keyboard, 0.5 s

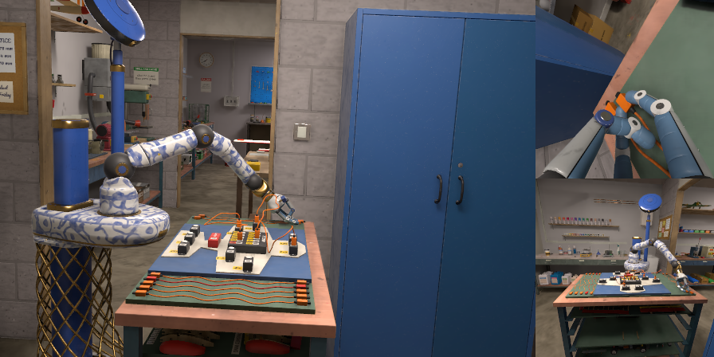R 145 523 2206, 77 64 -1, -64 77 1, 21, tips 0 28 100, 14 2 149, -14 2 148. Base. Camera 555, 1 15 99, 100 -4 0

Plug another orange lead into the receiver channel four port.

> a3 r29 s9 i2 e1 j1 x15
